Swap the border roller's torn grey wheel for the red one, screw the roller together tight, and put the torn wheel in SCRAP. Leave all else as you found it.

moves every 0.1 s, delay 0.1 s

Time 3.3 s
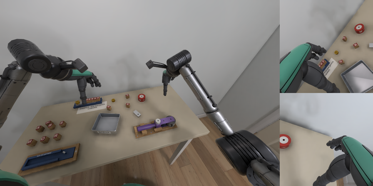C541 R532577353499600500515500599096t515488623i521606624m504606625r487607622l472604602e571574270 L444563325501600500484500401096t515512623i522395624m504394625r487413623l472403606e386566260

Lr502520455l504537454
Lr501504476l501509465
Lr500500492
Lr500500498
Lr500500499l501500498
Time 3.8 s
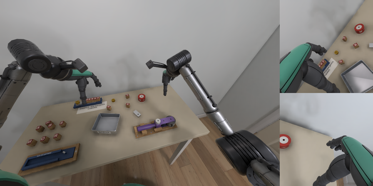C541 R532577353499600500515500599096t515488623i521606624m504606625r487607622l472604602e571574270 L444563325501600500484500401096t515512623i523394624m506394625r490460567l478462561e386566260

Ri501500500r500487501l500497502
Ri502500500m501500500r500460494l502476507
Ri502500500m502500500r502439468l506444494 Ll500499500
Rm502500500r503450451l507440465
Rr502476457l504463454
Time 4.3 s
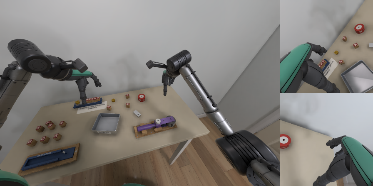C541 R532577353499600500515500599096t515488623i523605624m506606625r489544592l477548595e571574270 L444563325501600500484500401096t515512623i523394624m506394625r490460567l478461560e386566260

Rr501495479l501492467
Rl500501486
Rt500501500i500497501m500499500r500501494l501501495
R498501492500507500500t500506501i500490501m500493500r500501495e503500499
R494504481500517500500t500511501i500486501m500488500e506498499
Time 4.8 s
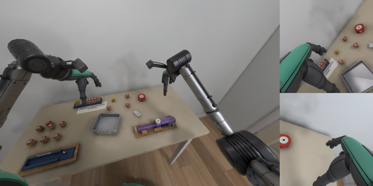C541 R532577353499600500516500599096t515489623i523604625m506606625r490540568l479539561e571574270 L444563325501600500484500401096t515512623i523394624m506394625r490460567l478461560e386566260

R493505476500521500500t500514501i501488500m500488500l500500499e507497500
R494505478500520500500t500513500i501489500m500488500e502498501
R495505481500518500500t500512500i500489500m500488500e498499502
R493504483500517500500t500513500i500489500m500488500e500494504
R492503483500516500500t500513500i500489500m500488500e521467513
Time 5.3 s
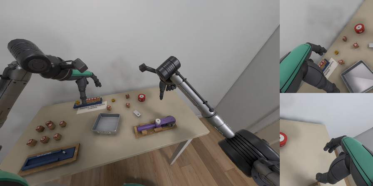C541 R528579342499600501548499587061t515508624i524583626m506586625r490540566l479539559e572573269 L444563325501600500484500401096t515512623i523394624m506394625r490460567l478461560e386566260

R494504481499517500500t500511500i500495500m500488500e531447518
R497506477498521500500t500502500i500495500m500495500e527432520
R495507473498526501500t500502500i500497500m500496500e513428519
R494506470499529500500t500502500e500432516
R493506468499530500500t500499500m500499500e488442512
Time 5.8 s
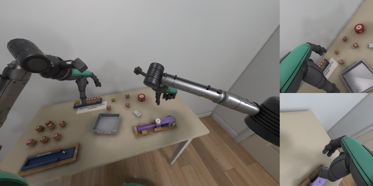C541 R524583329500600501580499560038t515519624i524573626m506573625r490540566l479539559e582541279 L444563325501600500484500401096t515512623i523394624m506394625r490460567l478461560e386566260

R491507466499531500500t500503499i500497499m500498499e480453510
R491507468499530501500t500502500i500499500m501500500e478466508
R493506476498523501500t500502500e483479505
R494502485498515501500i500501500e488487503
R496501491499509500500e491491502
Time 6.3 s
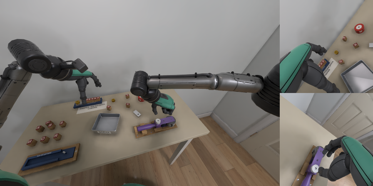C541 R521586316500600501598500522036t515521624i524572626m507572625r490540566l479539559e575527282 L444563325501600500484500401096t515512623i523394624m506394625r490460567l478461560e386566260

R498501494499505500500m499500500e495494501
hold
hold
hold
R498511500500510500500t500502500m500499500e492499502
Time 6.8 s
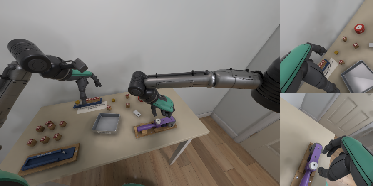C541 R520587314500600500599500516036t515521624i524572625m506572625r490540566l479539559e573524283 L444563325501600500484500401096t515512623i523394624m506394625r490460567l478461560e386566260

R496522501501520500500t500510499i499496500m500495499r500500498l500500499e483498504
R496526501501521500500t500504499i500498500m500498499r500500499l501500500e482499504
R497524501500516500500t500499500i500499500m501500500r500500501l500500501e485500503
R499520500500509500500m500502501r500500501l500500501e489500502
R500515500500504500500i500501500e493500501
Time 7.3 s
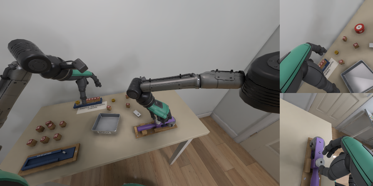C541 R518598314500600500599500487031t515524624i524570625m506571625r490540566l479539560e565524284 L444563325501600500484500401096t515512623i523394624m506394625r490460567l478461560e386566260

R501509500
R500506499
hold
hold
hold
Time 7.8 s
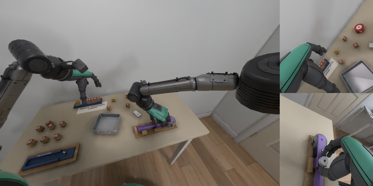C541 R518602314500600500599500486032t515524624i524571625m506571626r490540566l479539560e564524285 L444563325501600500484500401096t515512623i523394624m506394625r490460567l478461560e386566260

hold
R500500500500502500500t500502500i500498500m500497500e497495500
R500500500500504500500t500508500i500492500m500491500e495492500
Rt500502500i500499500m500498499
R500499500t501511498i499495499m500495498r500500498l500500498
Rt500499500i500497500m500495500r500501500l501500500
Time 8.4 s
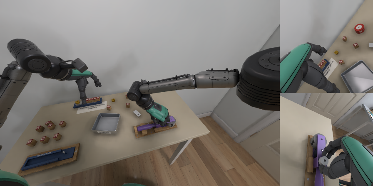C541 R518601314500600500599500483023t515528624i523566625m506566625r490540566l478539559e563522284 L444563325501600500484500401096t515512623i523394624m506394625r490460567l478461560e386566260

R500500500500499500500m500496500
R500501500500494500500t500506498i500498499m500499499
R499501499500489500500t502520494i499495498m500496497r500500497l500500498
R499500499500483501500t503529489i498491496m500491495
R500500500500478500500t502525491i498489497m500490496l501500497
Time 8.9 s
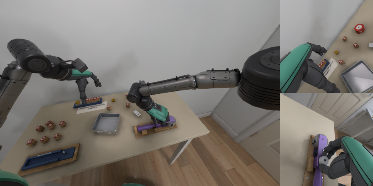C541 R518602314500600500600500493018t516531623i524565625m506564624r490541564l479539558e563522284 L444563325501600500484500401096t515512623i523394624m506394625r490460567l478461560e386566260

R501500500500474500500i498487496m500488495r500500497l501500497
R501499500500472500500m500489496e509487496
R500499500500468501500t497523491r500500497l500500498
R500499500500464500500t494523491i499486496r500500497l500500498e519492494
R500500499500462500500e526499493
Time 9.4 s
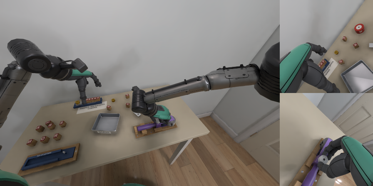C541 R518601314500600500587500549016t522533623i523566625m506562624r490540560l479539554e570516282 L444563325501600500484500401096t515512623i523394624m506394625r490460567l478461560e386566260

R499499499500463501500t491523491m500492497r500501497l500501498
R499499499500476501500
Rt497523491i498487496m500489495l500501498
R500500500500499500500
Rt502523491i498488496m500487494r499501499l500501499
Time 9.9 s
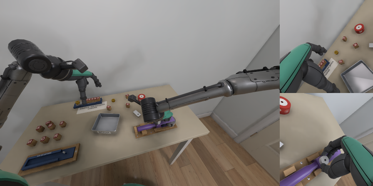C541 R518602314500600500565500576017t513532623i524564625m506565625r491541557l479541551e577515280 L444563325501600500484500401096t515512623i523394624m506394625r490460567l478461560e386566260

hold
R501499500500498500500t502521492i498490496m500489495r499501499
R501499500500484500500t502517494i499491497m500491496r500502499
R500499500500468500500t502515495i499493498m500492497e523488488
R501500499500453501500t502513496i499494498r500501500
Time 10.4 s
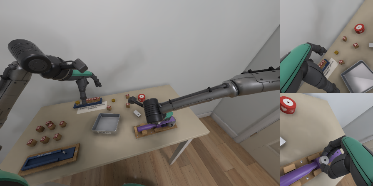C541 R518602314500600500553500585017t514532623i524564625m506565624r490543556l478541551e579515279 L444563325501600500484500401096t515512623i523394624m506394625r490460567l478461560e386566260

R501500499500443501500t501512496m500493497e540488474
R501500499500440501500t500511497m500494498
R501499499500440501500i499495499
R501499499500445501500t500511497e523492478
R501499499500452501500
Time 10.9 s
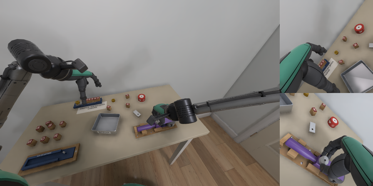C541 R519602313501600499458501591018t515531624i524565625m507565624r490543556l478541551e596509267 L444563325501600500484500401096t515512623i523394624m506394625r490460567l478461560e386566260

R500499500500464501500t500510497e493480496
R500499501500475501500e491485500
R500499502501480501500t501510497m499495498e498499501
R500499502501479500500
R500500500500476500500e527544497
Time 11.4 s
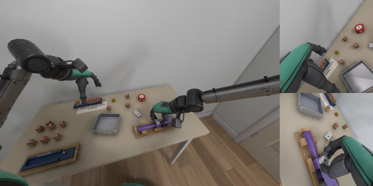C541 R519602314500600500417500555018t515531624i524565625m506565624r490543556l478541551e596503264 L444563325501600500484500401096t515512623i523394624m506394625r490460567l478461560e386566260

R501500499500473500500
R501500500500465500500e514554501
R500500500500456500500
R500501500500447500500
R500500500500441500500e470523527
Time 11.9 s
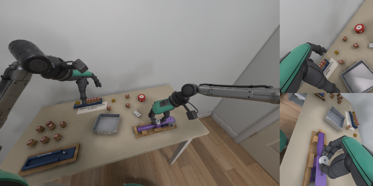C541 R519602314501600500401501486018t516531624i524565625m505564624r490543556l478541551e602530267 L444563325501600500484500401096t515512623i523394624m506394625r490460567l478461560e386566260

R500500500500438500500
R499500500500437500500e453508531
R499500500500437500500
R499500500500437499500e447496524
R499499500500437499500e449491519
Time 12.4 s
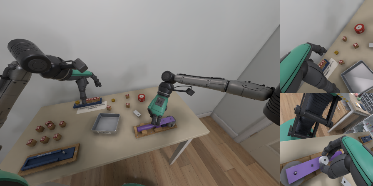C541 R519601314499600500457499410018t516531624i524565625m505564624r490543556l478541551e584534278 L444563325501600500484500401096t515512623i523394624m506394625r490460567l478461560e386566260

R500499500501438499500t500509498i499496499m501496499
R500499500501445498500t500504499i500498499m500498499e467492508
R501499500501456498500t499500500i500501500m499500500
R501499500501472498500t500499500m499501500
Rt499499500i500502500m500502500
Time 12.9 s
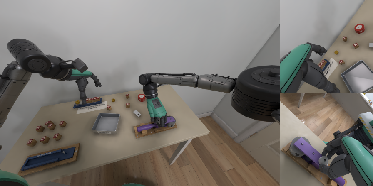C541 R518601314499600499547500412020t516530624i524565625m505565624r490543556l478541551e565531285 L444563325501600500484500401096t515512623i523394624m506394625r490460567l478461560e386566260

Rt500498500i500502500m500503500
Rt500498500i500503500m500503500
hold
R500500500500511500500t500497500m501501500r500499502l500499502
R500501499500527500500t499497500r500498506l501498505e510503498
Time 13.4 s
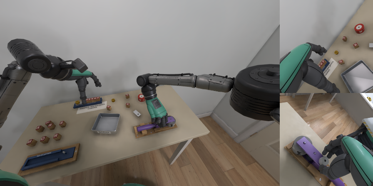C541 R518601314500600500551500414026t516527624i524569625m505568624r490543556l478541551e564530285 L444563325501600500484500401096t515512623i523394624m506394625r490460567l478461560e386566260

R501501499500543500500i500501500m501501500r500499504l500499504
R501500499501553500500r500497504e531504492
R501500499500559501500r500498504l500500502
R501500499500561501500m500501500e547500483
R501500499500562500500m500501500
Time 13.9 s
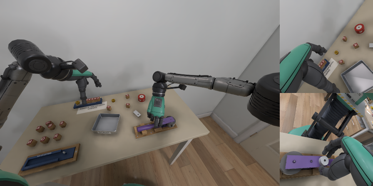C541 R518602314500600500468500405030t515524624i524570625m506569625r490539563l478540556e576533282 L444563325501600500484500401096t515512623i523394624m506394625r490460567l478461560e386566260

R501499500500561500500m500500501r500500502l500500502e549493474
R501499500501561501500r500501502
R501499499501561501500e542484469
R500499499501557501500l501500501
R499498499501551501500
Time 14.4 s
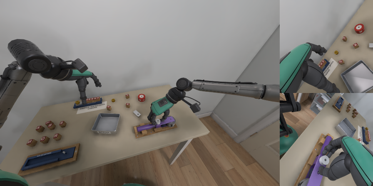C541 R519602314501600500401501484030t515524624i524570625m506570625r490540566l478540559e599529269 L444563325501600500484500401096t515512623i523394624m506394625r490460567l478461560e386566260

R499498499501542501500e507467487
R499498499500532502500
R499498500500525501500e486459500
R499499500500522500500
R500499500500521499500e477461503
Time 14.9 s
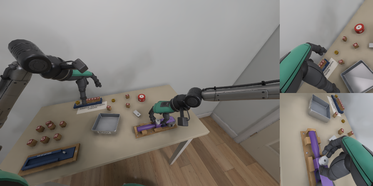C541 R518602314500600500411500545030t515524624i524570625m506569625r490540566l479540559e602513263 L444563325501600500484500401096t515512623i523394624m506394625r490460567l478461560e386566260

R500500498499519500500e492486500
R499500498499519500500e509511498
R500500499500519500500e517525497
R500501500500521500500e518532498
R500501500500533499500
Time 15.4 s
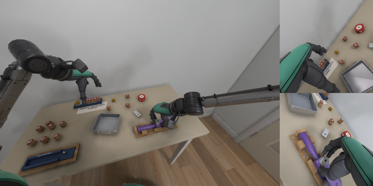C541 R518602313500600500432501573030t515524624i524570625m506569625r490540566l479540559e600508263 L444563325501600500484500401096t515512623i523394624m506394625r490460567l478461560e386566260

R500500501500547499500
R499499501501556499500
R499499501501560499500e467514530
R499500501500561499500
R499500501500561499500e453511530
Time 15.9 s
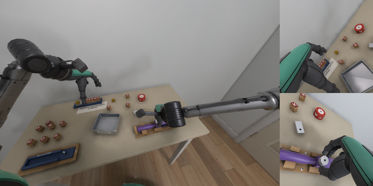C541 R518601314499600500525500597030t515524624i524570625m506569625r490540566l479540559e592522274 L444563325501600500484500401096t515512623i523394624m506394625r490460567l478461560e386566260

R499500500500561499500e451508526
R499500499500562499500
R499501499499562499500e460520516
R500500500499560499500t500501500i500499500m500497500e466514511
R500500500499551499500t500504500i500496500m500495500e470500508
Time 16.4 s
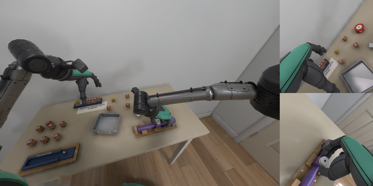C541 R518601314499600500594501533030t515524624i524570625m506569625r490540566l479540559e574528282 L444563325501600500484500401096t515512623i523394624m506394625r490460567l478461560e386566260

R499499500500539499500m500495499e475489505
R500499500500523499500t500504500i500496500m500494499
Rt500504500i500496500m500496500e495494500
Rt500499500i500496500m500501500
Rt500501500i500501500m500499500
